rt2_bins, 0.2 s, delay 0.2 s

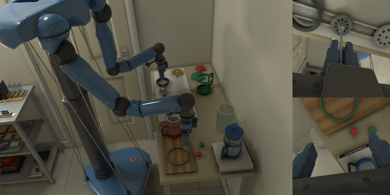R 607 -196 193, 0 0 -100, 0 100 0, 94. L 350 350 139, 0 0 -100, 40 -92 0, 13. Base. Camera 741 -1016 1136, -28 72 -63, 96 26 -12

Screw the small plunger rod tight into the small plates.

0 128 128 128 128 128 128 0 129 128 128 128 128 220 219 128 128 128
